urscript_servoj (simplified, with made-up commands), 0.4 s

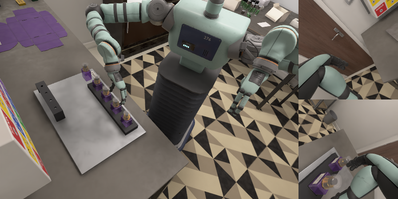R joints 53 73 -44 120 95 -63 0, 473 -190 136, 23 -8 -97, 35 94 0, 73, tips 13 -3 105, 20 82 106, 6 82 105. L joints 99 90 -53 132 123 -106 101, 414 227 354, 0 0 -100, -100 0 0, 81, tips 13 10 103, 18 -89 104, 3 -90 105. Torso joints 228. Base. Camera 905 119 784, -60 -22 -77, -49 86 14
right: servoj([0.9197, 1.2684, -0.7682, 2.1008, 1.6599, -1.0950, 0.0045])
right: rq_move(24)
right: set_thumb([0.013, -0.003, 0.105])
right: set_index([0.020, 0.082, 0.106])
right: set_middle([0.006, 0.082, 0.105])
left: servoj([1.7209, 1.5763, -0.9197, 2.2981, 2.1446, -1.8450, 1.7581])
left: rq_move(0)
left: set_thumb([0.013, 0.010, 0.103])
left: set_index([0.018, -0.089, 0.104])
left: set_middle([0.003, -0.090, 0.105])
set_torso([0.228])
set_base([0.000, 0.000, 0.0000])

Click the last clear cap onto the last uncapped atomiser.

right: servoj([1.0857, 1.3656, -0.7256, 2.1935, 1.8514, -1.2109, 0.1429])
right: rq_move(16)
right: set_thumb([0.013, -0.005, 0.104])
right: set_index([0.020, 0.083, 0.105])
right: set_middle([0.006, 0.083, 0.105])
left: servoj([1.7205, 1.5775, -0.9193, 2.2993, 2.1447, -1.8442, 1.7579])
set_base([0.000, 0.000, 0.0002])
